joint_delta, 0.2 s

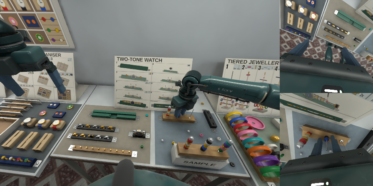R joints 79 54 -89 104 -98 84 33, 450 -255 49, 0 0 -100, 30 -95 0, 29. L joints 114 57 -88 108 -71 106 -126, 403 259 289, 1 0 -100, 0 -100 0, 110. Torso joints 315. Base. Camera 114 -10 492, 76 -9 -64, -11 -99 0

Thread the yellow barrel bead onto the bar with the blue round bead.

R509502505504506510491500 B500500500
